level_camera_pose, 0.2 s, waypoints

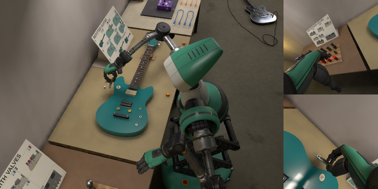R -229 1262 1288, 0 100 2, -99 -1 13, 9, tips 15 34 124, 24 58 125, 6 57 125, -10 42 56, -22 42 51. L 17 1142 625, 0 100 0, 100 0 6, 96, tips 15 12 123, 21 -106 124, 4 -106 125, -13 -107 122, -28 -104 102. Base. Camera 1400, -2 74 68, 100 3 0
R443816572500600502401499513009t500500500i500500500m500500500r500500500l500500500 L504786406500600500600500506096t500500500i500500500m500500500r500500500l500500500 B500500500

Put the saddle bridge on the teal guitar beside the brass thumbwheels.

R447816560500600502404500472000t501511497i500496499m500494498l501499501
